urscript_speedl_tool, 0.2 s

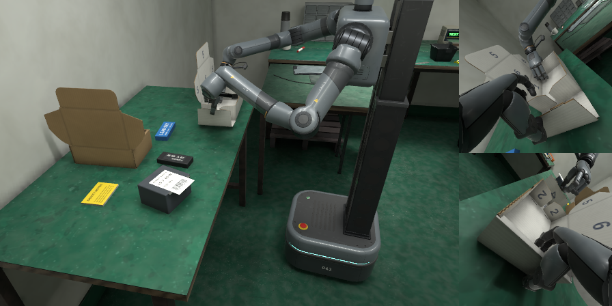R -57 639 1540, -22 97 10, -26 4 -96, 59, tips 17 7 123, 27 83 124, 6 83 125, -15 78 121. L -83 567 1261, -15 94 31, 2 32 -95, 29, tips 17 -15 108, 27 -78 109, 6 -44 75, -13 -40 67. Base. Camera 662, -1 54 84, 100 2 0

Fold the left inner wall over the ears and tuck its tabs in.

speedl(in_tool([-0.004, 0.006, 0.002, 0.00, 0.00, 0.03]), a=5) # right
rq_move(101) # right
set_thumb([0.000, 0.000, 0.000]) # right
set_index([0.000, 0.000, 0.000]) # right
set_middle([0.000, 0.006, 0.000]) # right
set_ring([0.000, 0.000, 0.000]) # right
speedl(in_tool([0.034, -0.220, -0.041, 0.30, -0.04, -0.07]), a=5) # left
rq_move(183) # left
set_thumb([0.000, 0.000, 0.000]) # left
set_index([0.000, 0.000, 0.000]) # left
set_middle([0.000, 0.000, 0.000]) # left
set_ring([0.000, 0.000, 0.000]) # left
set_base([0.000, 0.000, 0.00])
